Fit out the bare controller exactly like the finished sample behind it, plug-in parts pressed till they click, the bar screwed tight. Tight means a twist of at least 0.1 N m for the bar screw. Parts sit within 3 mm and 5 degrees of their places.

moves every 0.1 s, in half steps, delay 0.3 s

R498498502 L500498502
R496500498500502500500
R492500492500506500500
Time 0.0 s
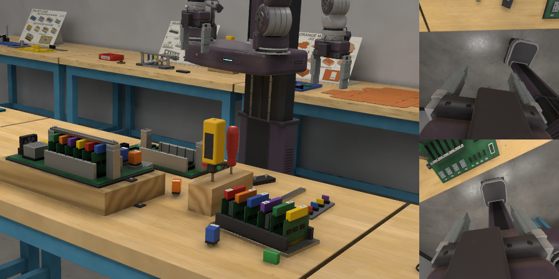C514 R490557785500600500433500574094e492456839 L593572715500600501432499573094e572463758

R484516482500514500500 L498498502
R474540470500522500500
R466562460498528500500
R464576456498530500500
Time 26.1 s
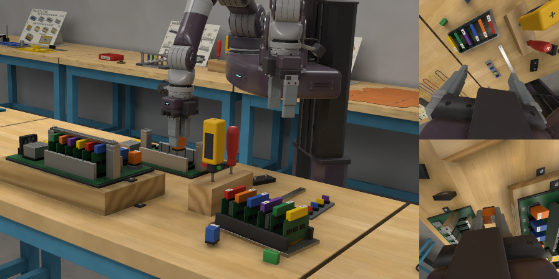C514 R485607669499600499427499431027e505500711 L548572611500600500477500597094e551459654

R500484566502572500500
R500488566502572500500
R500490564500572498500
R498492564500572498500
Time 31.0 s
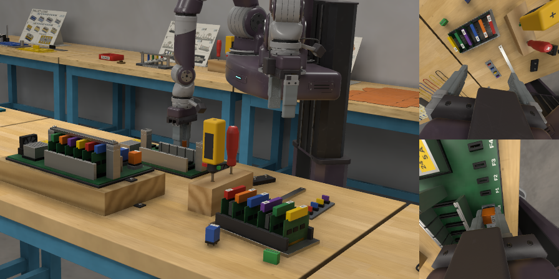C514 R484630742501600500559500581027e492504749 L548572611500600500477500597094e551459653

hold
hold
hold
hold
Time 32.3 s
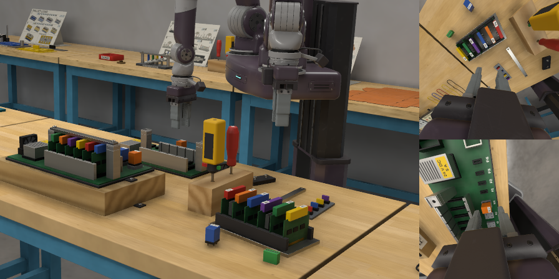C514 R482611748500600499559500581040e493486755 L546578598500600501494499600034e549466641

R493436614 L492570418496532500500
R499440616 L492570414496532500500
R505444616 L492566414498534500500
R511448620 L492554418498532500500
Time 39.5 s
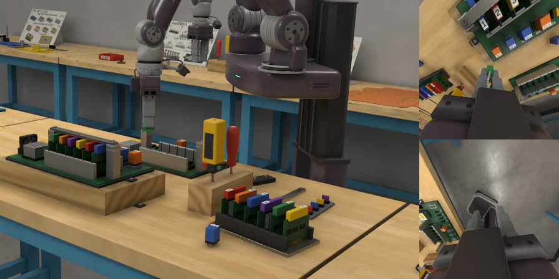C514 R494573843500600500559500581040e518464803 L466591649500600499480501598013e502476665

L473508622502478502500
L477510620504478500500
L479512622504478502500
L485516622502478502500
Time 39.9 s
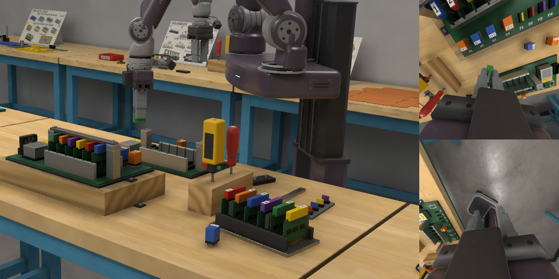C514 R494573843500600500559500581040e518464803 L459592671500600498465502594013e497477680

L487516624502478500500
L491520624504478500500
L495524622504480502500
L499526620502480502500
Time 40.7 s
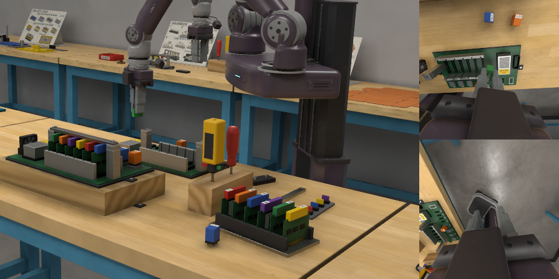C514 R494573843500600500559500581040e518464803 L451600726500600498435502576013e492489711

L510562606502482502500
L510572588502486500500
L510574564502490500500
L508564538
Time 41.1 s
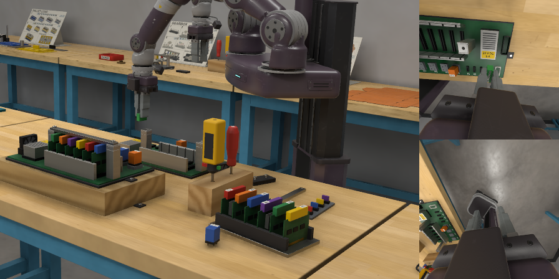C514 R494573843500600500559500581040e518464803 L451608749500600499426501567013e492503726

L504544516504498502500
L502522504
hold
hold
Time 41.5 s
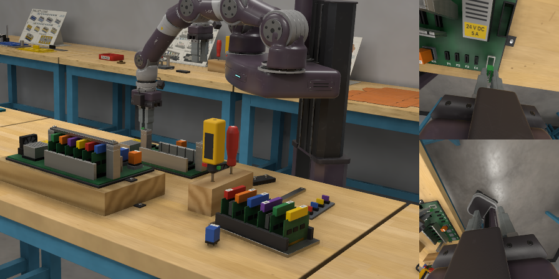C514 R494573843500600500559500581040e518464803 L452625766501600498420502560013e493521735

hold
hold
L502500498
L500500494
L498502488500498500500
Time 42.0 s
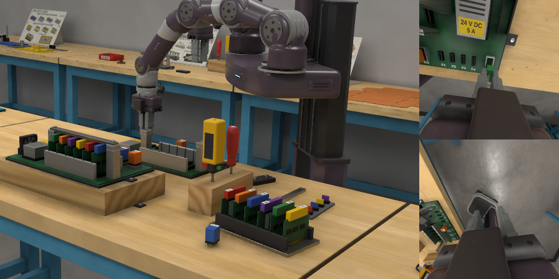C514 R495573843500600499559500581040e518464803 L452627767500600500420500559013e493523735

L498508486
L498514488
L500514494
L500510498
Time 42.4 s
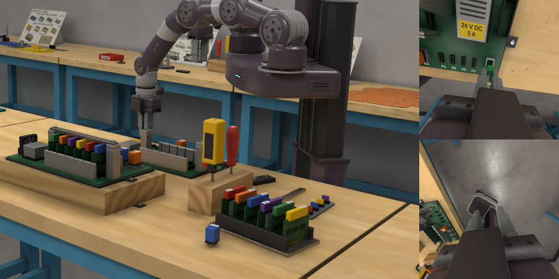C514 R495573843500600499559500581040e518464803 L452628766501600500419501559013e492523735

L502510498
L502514498
L502518498
L504520500
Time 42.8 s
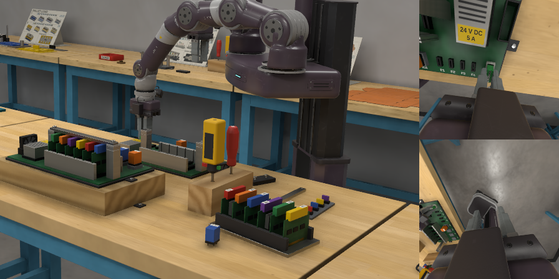C514 R495573843500600500559500581040e518464803 L451630765501600500419501559013e492525734

L506522500
L504514500
L506516500
hold
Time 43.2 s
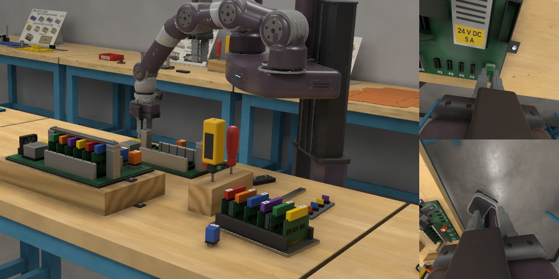C514 R494573843500600499559500581040e518464803 L451632764500600499419501558013e492527734

hold
hold
hold
L506508500
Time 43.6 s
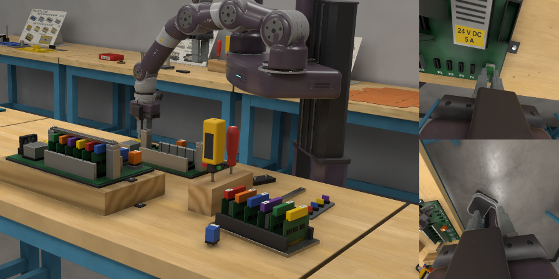C514 R495573843500600500559500581040e518464803 L451633764500600499419500559013e492528734

L506500502
L506498502
hold
hold
L506498502502500500511
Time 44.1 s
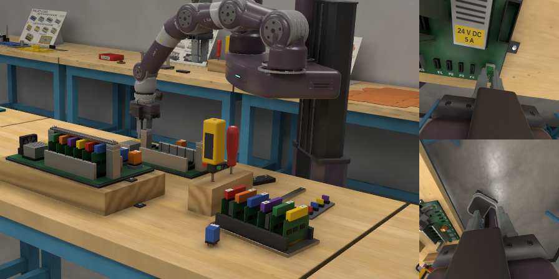C514 R494573843500600499559500581040e518464803 L451632764500600499419501559013e492527734

hold
hold
L502498498500500498500
hold
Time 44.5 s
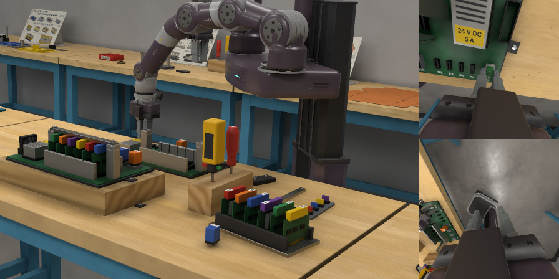C514 R494573843500600500559500581040e518464803 L451633764500600499419500559024e492527735

hold
hold
hold
hold
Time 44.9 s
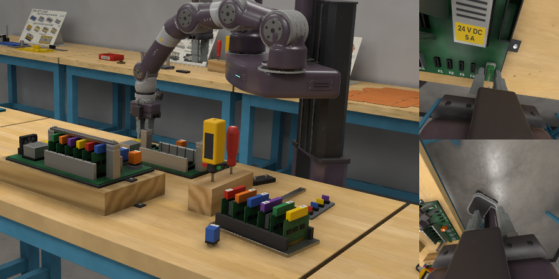C514 R495573843500600499559500581040e518464803 L452632765501600499419501559024e492527735

hold
L502498496
L502498494
hold
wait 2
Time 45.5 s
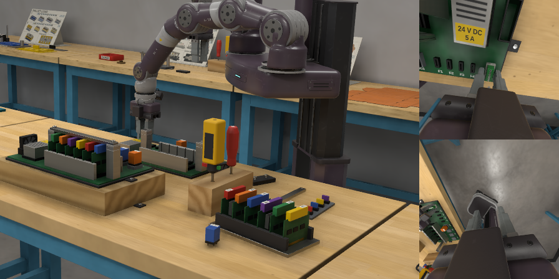C514 R495573843500600499559500581040e518464803 L452632765501600499419501558024e492527734

L502484498
L504464496
L504440482
L506422464
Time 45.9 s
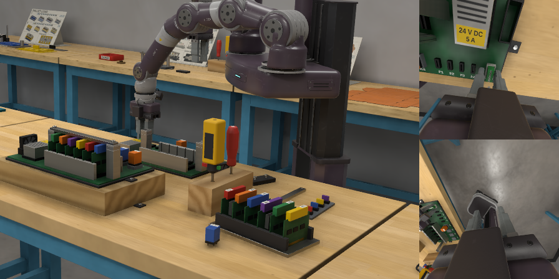C514 R494573843500600499559500581040e518464803 L452632764501600499419501558024e492527734

L510418436500498500500
L512424412
L514436396
Re500504502 L518446390e500422442
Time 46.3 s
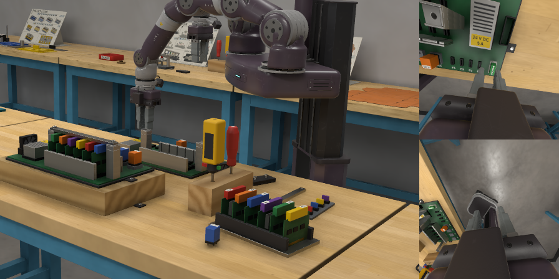C514 R494573843500600499559500581040e518464803 L452619759500600500419500558024e492514732

L519456386498498498500
L519462382
L521468380
L523470380498498500500
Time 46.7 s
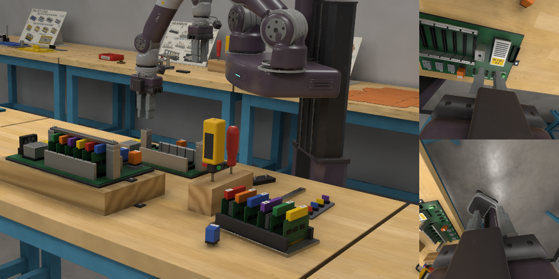C514 R495573843500600499559501581040e518464803 L455607740500600501418499558024e493494719

L525474378
L527476380
L529480380496498498500
L529482380
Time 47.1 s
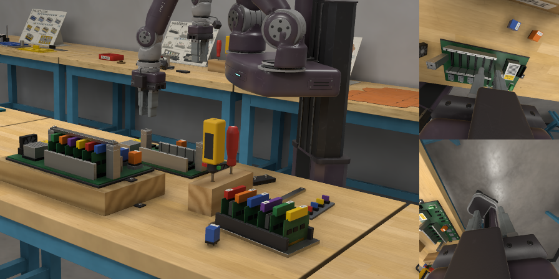C514 R494573843500600499559501581040e518464803 L460599712499600501417499556024e495483704

L531486378
L533488378498498500500
L535488378
L537490380
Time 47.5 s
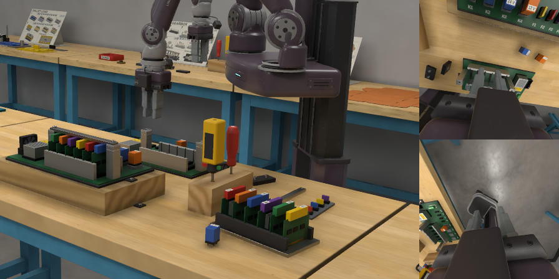C514 R494573843500600499559501581040e518464803 L466595687500600500417500556024e498476688

L537494380
L539496380498498498500
L541498382
L541500382496498500500
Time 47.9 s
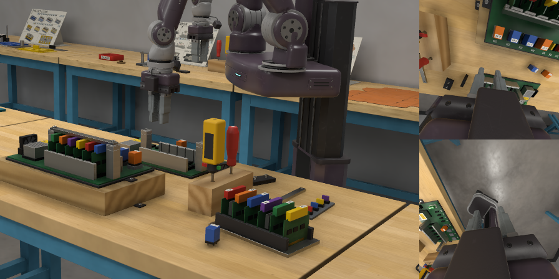C514 R495573843500600499559501581040e518464803 L473593664499600501416499555024e503473672

L541502382496498500500
L545504382
L547506382498498498500
L547508384
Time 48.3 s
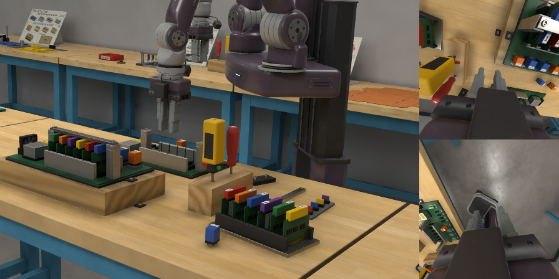C514 R495573843500600499559501581040e518464803 L482592636499600501416499554024e509474657

L549512386
L551516386
L551522388496498500500
L552528390
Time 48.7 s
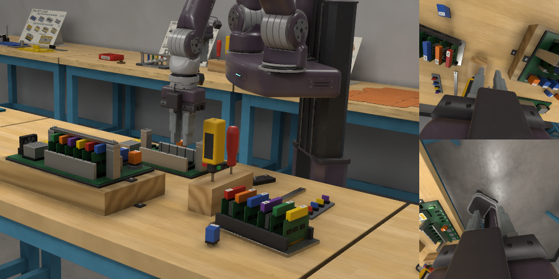C514 R495573842500600499559500581040e518464803 L492594611500600501415499553024e515478643

L552534392
L552542398498498498500
L546554414
L534562434
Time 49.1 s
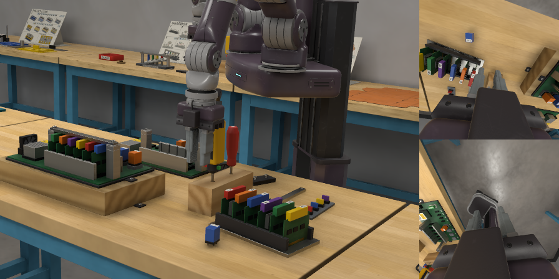C514 R495573842500600499559500581040e518464803 L503599588499600500415499552024e522486629

L520554460
L510540482
L504520496
hold
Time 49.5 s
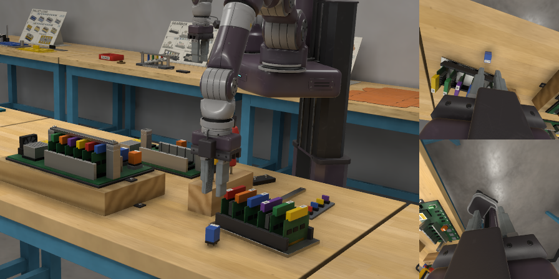C514 R495573842500600500559500581040e518464803 L512611571500600501414500551024e527502617

hold
hold
hold
hold
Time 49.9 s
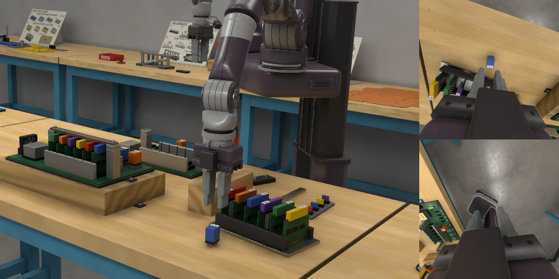C514 R495573842500600500559500581040e518464803 L512615570500600500414500551024e528507615

hold
L500498504
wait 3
L500508500500496500526
L498520500500494500500
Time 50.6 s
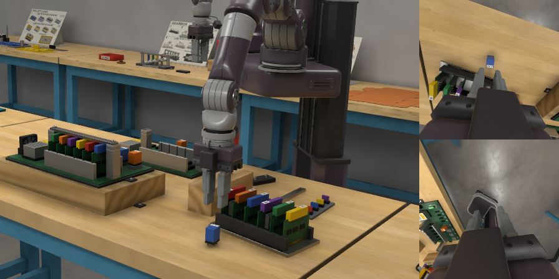C514 R495573842500600500559500581040e518464803 L512615570500600500414500551024e527506615

L496536498500494500500
L496550498500494500500
L498558500
L500556500
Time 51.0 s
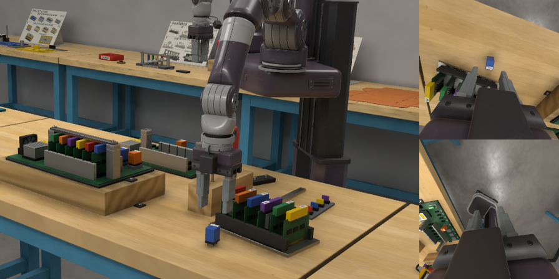C514 R495573842500600500559500581040e518464803 L512618570500600500413500549050e527509615

L502542500498500502500
L502526502
hold
L500500502
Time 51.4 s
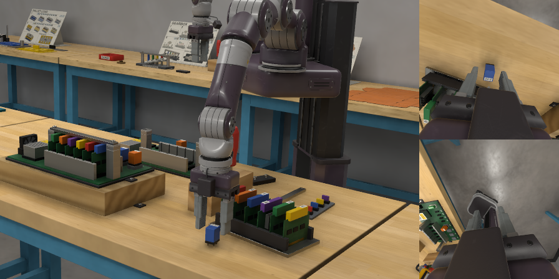C514 R495573842500600500559500581040e518464803 L512631570500600501412500547050e526519613

hold
hold
L500498500500500500460
L502498500500500500460
L502498502500500500460
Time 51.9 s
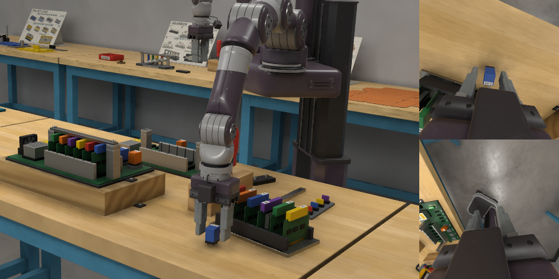C514 R495573842500600500559500581040e518464803 L512633570500600500412500547050e526522612

hold
hold
hold
L500498500500500500474
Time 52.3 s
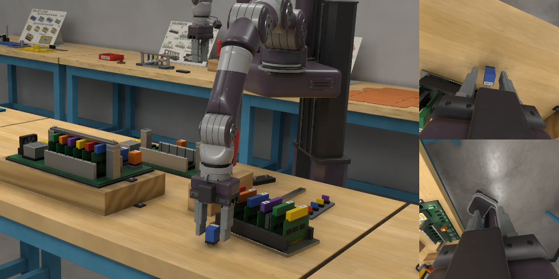C514 R495573842500600500559500581040e518464803 L512633570500600500412500547050e526522612

hold
hold
hold
L502482502
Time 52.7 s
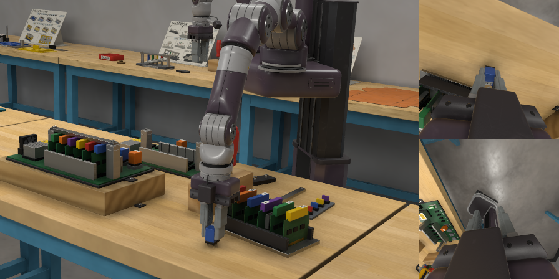C514 R495573842500600500559500581040e518464803 L512633570500600500412500547021e526522612

L500462504
L498434508
L492412518
L476406544
L462412570500502500500
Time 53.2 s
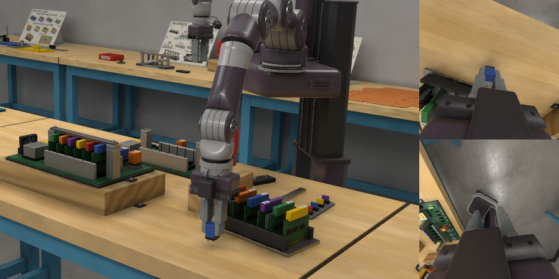C514 R495573842500600500559500581040e518464803 L512630570500600500412500547021e526519613

L452422590
L450436602502502500500
L450446610504504500500
L455454612
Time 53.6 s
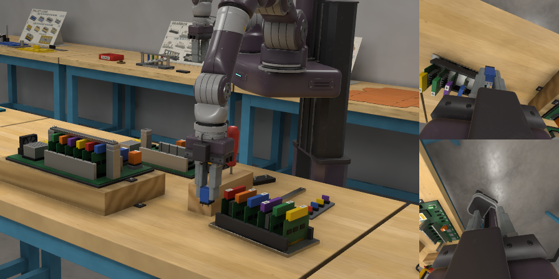C514 R495573842500600500559500581040e518464803 L507611578500600498412500547021e524500620

L457460614504502500500
L461464618504504500500
L465468620502504500500
L469472622
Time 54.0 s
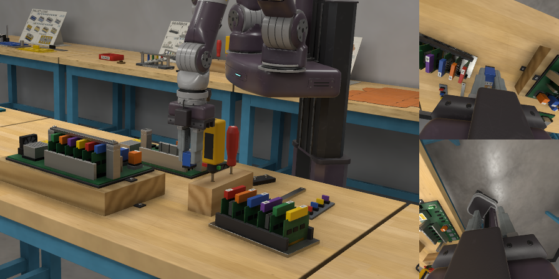C514 R495573842500600500559500581040e518464803 L495599600500600498413500549021e518484634

L473476624502502500500
L477480628504504500500
L481484626504504500500
L487488628504504500500
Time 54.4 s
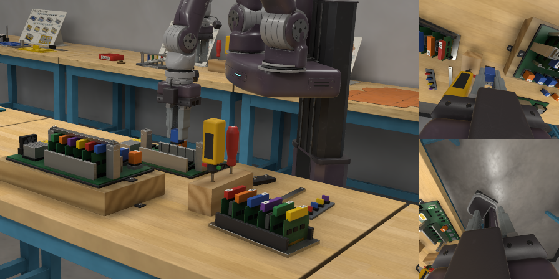C514 R495573842500600500559500581040e518464803 L487592626500600498414501551021e513475651

L493494628
L499496630504504500500
L505502630
L509506628504502500500
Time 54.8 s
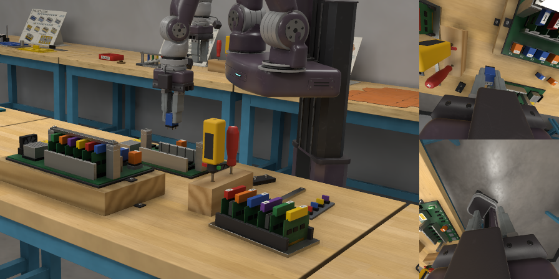C514 R495573843500600500559500581040e518464803 L482589653500600498415501553021e511469667

L513512626504504500500
L517518624
L521526624504502500500
L525534622504502500500
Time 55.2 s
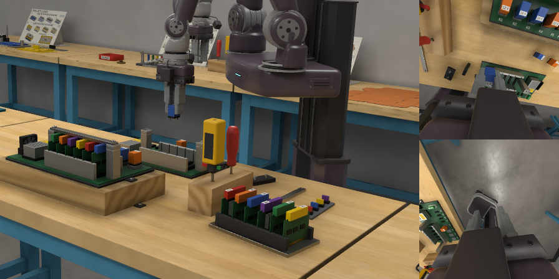C514 R495573843500600500559500581040e518464803 L482589681500600498416501554021e510468683

L529544618504504500500
L533554612
L532570600
L528582586502502500500
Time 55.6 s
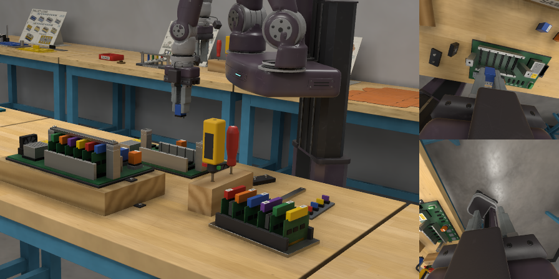C514 R495573843500600500559500581040e518464803 L485594707500600498417501556021e509472701

L524592562
L516590540504502500500
L510572520
L506546506
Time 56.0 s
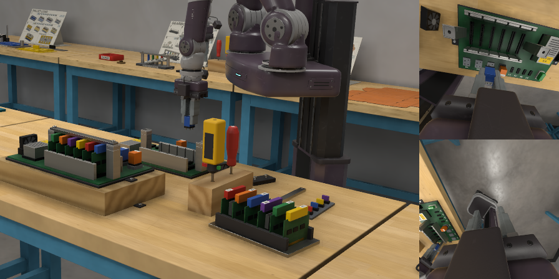C514 R495573843500600500559500581040e518464803 L490607727500600498418501557021e506484720

L504522500
hold
hold
hold
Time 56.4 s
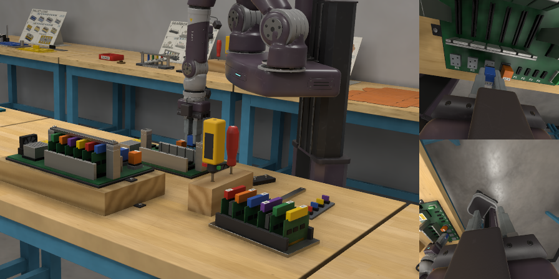C514 R495573843500600500559500581040e518464803 L493624735500600499419501558021e503498728

hold
hold
L500500496
hold
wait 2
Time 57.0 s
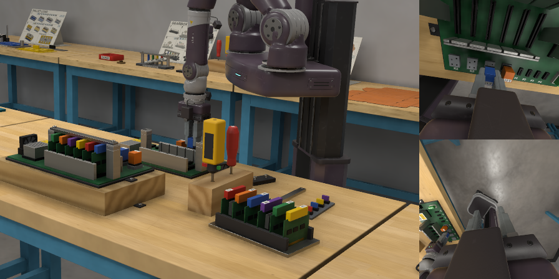C514 R495573843500600499559500581040e518464803 L493625735500600500419500558021e502499728

L502508500
L502516500
L502514500
L500510500
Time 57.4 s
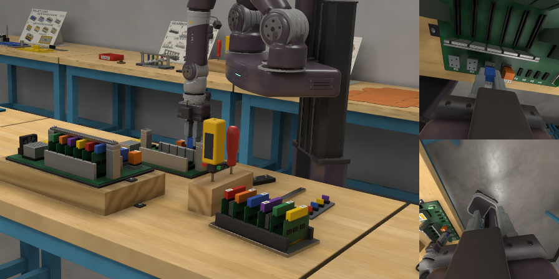C514 R495573843500600499559500581040e518464803 L493626734500600500419500558021e502499728

L502510500
L502512500
L502514500500500500500
L502518500
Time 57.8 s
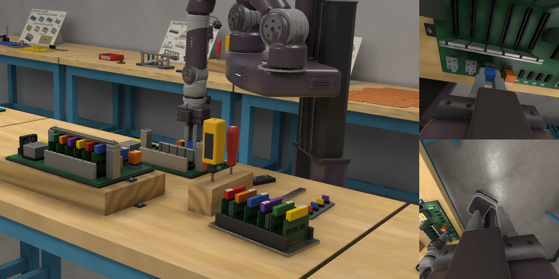C514 R495573843500600500559500581040e518464803 L493629735500600500419500558021e502502728

L502518500
L502518500
L502514498
L502516498
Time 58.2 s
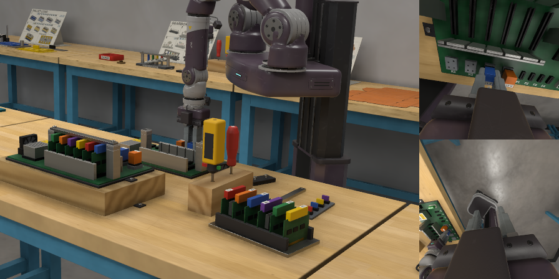C514 R495573843500600499559500581040e518464803 L493630735500600499419501558021e501503729

hold
hold
L502506498
L502500498
L502498498
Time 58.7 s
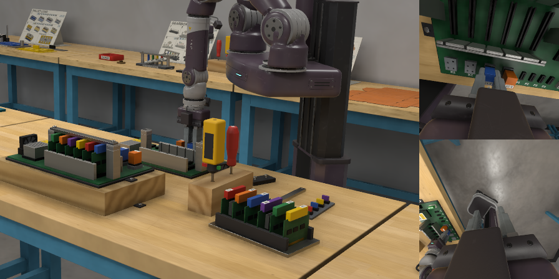C514 R495573843500600499559500581040e518464803 L493630735500600499419501558021e501504729

hold
hold
L502498498500500500513
hold
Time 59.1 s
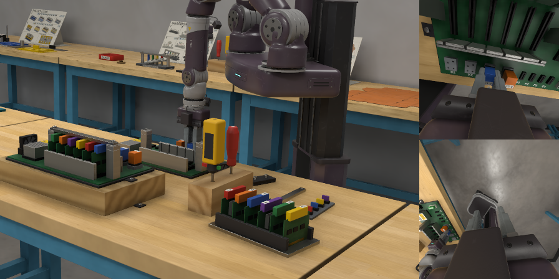C514 R494573843500600499559500581040e518464803 L493630735500600499419501558021e501504729

hold
hold
hold
hold
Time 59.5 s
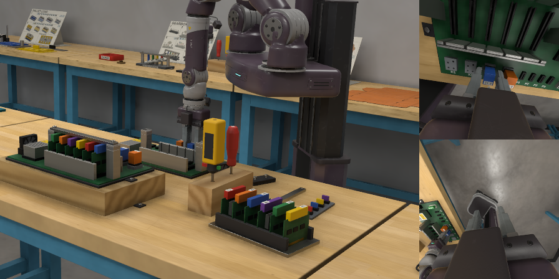C514 R495573843500600499559500581040e518464803 L493630735500600499418501558034e501504729

L502482498
L500462498
L498434492
L496412482500504500500
L492402458500508500500
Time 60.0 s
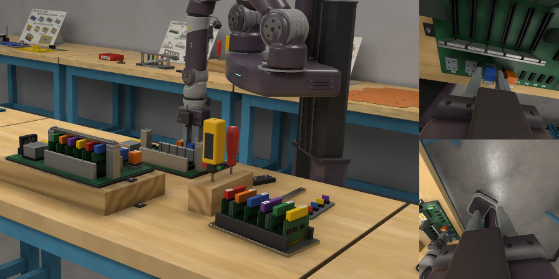C514 R495573843500600499559500581040e518464803 L493630734500600499419501558034e502502728

L484402434500512500500
L480412416500516498500
L480424404498520498500
L482434394498522500500
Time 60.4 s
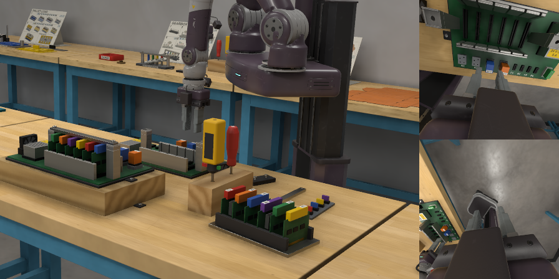C514 R495573843500600499559501581040e518464803 L492611730500600500420500560034e506486720

L481440388496524500500
L487448386496526500500
L493454384496526500500
L501458382496528498500
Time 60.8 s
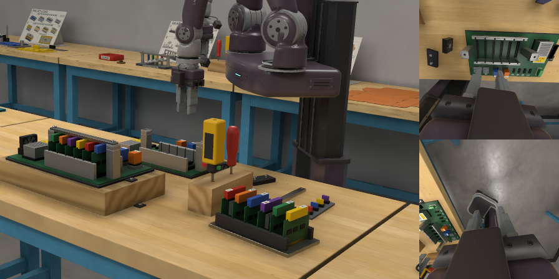C514 R495573843500600499559501581040e518464803 L487594711500600501430499571034e511471702

L507460380496530500500
L517466382496532500500
L525470384496534500500
L540476390496536498500
